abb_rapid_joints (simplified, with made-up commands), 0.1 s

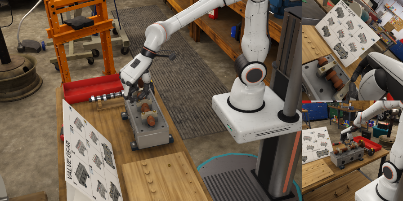R joints 10 -4 123 23 39 -64, 563 -6 155, 0 -1 -100, 94 35 -1, 0, tips 24 54 155, 26 78 157, 9 64 89, -14 61 80, -31 59 73. Torso joints 472. Base. Camera 758 1172 958, -17 -81 -56, -97 24 -5
MoveAbsJ [10.3,-4.2,122.6,23.0,38.6,-64.2], v10, fine, tool0;
g_MoveTo 0.0;
Set_thumb [24.0,53.7,155.1];
Set_index [26.1,78.2,157.1];
Set_middle [9.3,63.8,88.7];
Set_ring [-14.0,60.7,79.9];
Set_little [-31.2,59.5,72.6];
Set_torso [472.2];
Set_base [0.0,0.0,0.0];

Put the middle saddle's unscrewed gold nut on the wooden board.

MoveAbsJ [13.6,-0.3,118.6,27.9,49.7,-87.3], v200, fine, tool0;
Set_thumb [25.9,61.8,150.2];
Set_index [27.2,72.2,154.2];
Set_middle [9.3,63.8,88.6];
Set_ring [-14.3,61.2,80.3];
Set_little [-30.6,59.5,72.7];
